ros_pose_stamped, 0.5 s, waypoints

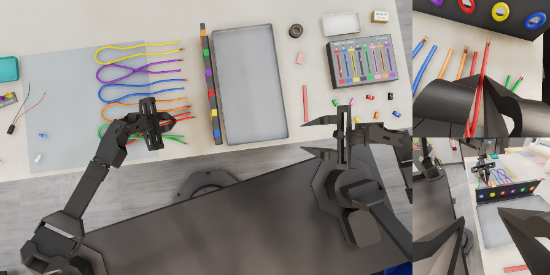R 267 -312 213, 32 78 -54, 95 -25 20, 51. L 434 5 35, 0 -57 -82, -99 13 -10, 6. Camera 290 -56 982, 7 -2 -100, -31 -95 0
right_pose: {position: {x: 0.2671, y: -0.3124, z: 0.2130}, orientation: {x: -0.665, y: -0.574, z: -0.427, w: 0.215}}
right_gripper: {position: 0.0512}
left_pose: {position: {x: 0.4345, y: 0.0049, z: 0.0355}, orientation: {x: 0.619, y: -0.726, z: 0.230, w: 0.192}}
left_gripper: {position: 0.0058}

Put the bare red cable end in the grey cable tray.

right_pose: {position: {x: 0.3504, y: -0.2573, z: 0.1519}, orientation: {x: -0.701, y: -0.594, z: -0.336, w: 0.206}}
right_gripper: {position: 0.0397}
left_pose: {position: {x: 0.4710, y: -0.0106, z: 0.0465}, orientation: {x: 0.550, y: -0.753, z: 0.348, w: 0.097}}
left_gripper: {position: 0.0008}
